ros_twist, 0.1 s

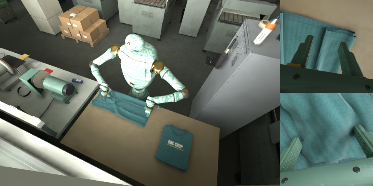R 368 -190 25, -5 1 -100, 97 -26 -5, 93. L 350 329 123, 8 3 -100, 98 18 9, 45. Base. Camera 901 550 1283, -50 -30 -81, -53 84 2

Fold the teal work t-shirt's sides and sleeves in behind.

right_twist: {linear: {x: -0.008, y: 0.004, z: -0.002}, angular: {x: 0.00, y: 0.00, z: 0.00}}
right_gripper: {position: 0.099}
left_twist: {linear: {x: 0.000, y: 0.000, z: 0.000}, angular: {x: 0.00, y: 0.00, z: 0.00}}
left_gripper: {position: 0.045}
cmd_vel: {linear: {x: 0.000, y: 0.000}, angular: {z: 0.00}}
